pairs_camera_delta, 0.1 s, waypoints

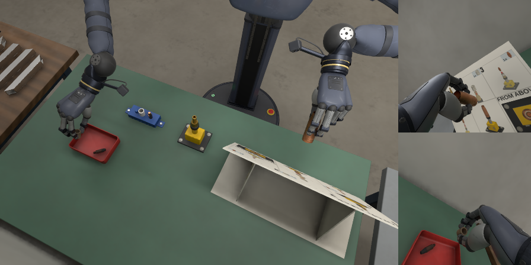R -372 -2 804, -27 73 62, -52 44 -73, 12, tips 15 32 124, 24 59 126, 6 59 125, -10 43 56, -22 42 51. L 287 -12 665, -10 81 57, 17 -55 81, 20, tips 14 -28 123, 25 -63 125, 6 -62 125, -10 -43 56, -22 -42 51. Camera 830, 0 -45 -89

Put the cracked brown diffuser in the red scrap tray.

R: position x=-6 y=+2 z=+3 rotation rx=-0.7 ry=-0.1 rz=+0.6 grip=-12 thumb thumb_x=+1 thumb_y=+11 thumb_z=-3 index index_x=-2 index_y=-6 index_z=-2 middle middle_x=+0 middle_y=-5 middle_z=-2 ring ring_x=+0 ring_y=-1 ring_z=+1 little little_x=+0 little_y=+0 little_z=+0 | L: position x=+0 y=+0 z=+0 rotation rx=+0.2 ry=+0.0 rz=+0.2 grip=-15 thumb thumb_x=+2 thumb_y=-18 thumb_z=-5 index index_x=-2 index_y=+10 index_z=-3 middle middle_x=+0 middle_y=+8 middle_z=-3 ring ring_x=-1 ring_y=+0 ring_z=+0 little little_x=+1 little_y=+1 little_z=+1
